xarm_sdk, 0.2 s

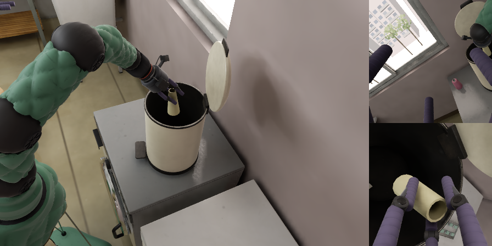R 566 -400 392, 31 -58 -75, 36 -66 66, 36. L 415 46 742, 64 -76 -7, -77 -63 -13, 102. Camera -161 -634 1155, 62 16 -77, 34 -94 8
right.set_servo_cartesian([566.4, -399.6, 391.7, 138.9, 0.0, 28.4])
right.set_gripper_position(299)
left.set_servo_cartesian([414.5, 46.4, 742.1, -119.3, -81.6, -111.0])
left.set_gripper_position(850)

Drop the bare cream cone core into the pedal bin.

right.set_servo_cartesian([566.1, -398.3, 391.6, 138.9, 0.0, 28.4])
right.set_gripper_position(11)
left.set_servo_cartesian([414.6, 46.3, 742.1, -118.9, -81.6, -111.4])
